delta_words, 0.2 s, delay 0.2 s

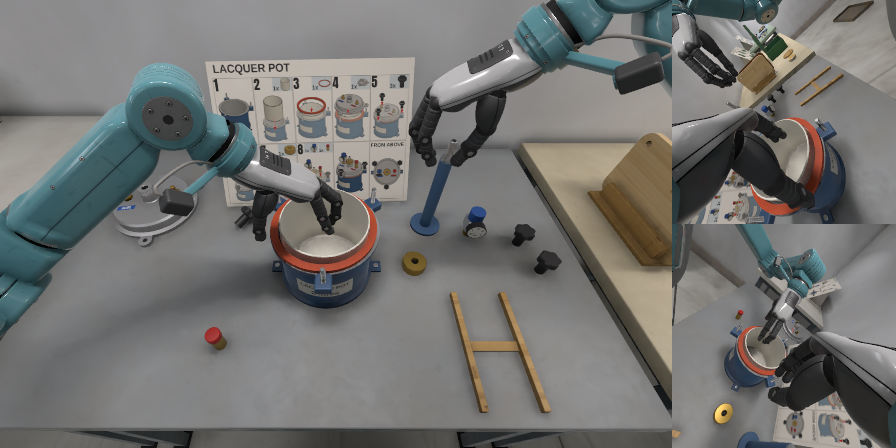R 142 250 327, 0 100 0, -98 0 18, 18, tips 15 30 124, 21 63 125, 4 63 125. L -58 350 285, 0 100 0, -98 0 -18, 88, tips 15 6 124, 21 -95 127, 4 -100 125. Base. Head 0 50. Camera 1283, 0 77 64, 100 0 0

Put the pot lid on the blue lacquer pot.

Rt500500500i500500500m500499500 L left 1 down 9 close 1t500500501i500496498m500500500
